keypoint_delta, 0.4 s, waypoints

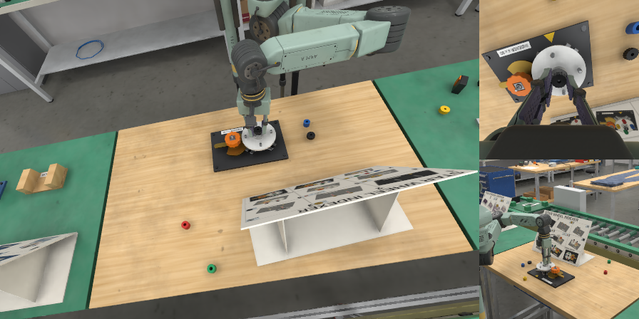R -26 583 435, 0 100 0, 99 -1 -14, 25. Base. Camera 674, -12 86 49, 99 14 0

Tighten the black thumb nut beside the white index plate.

R501501500527500531473500470 B500500500
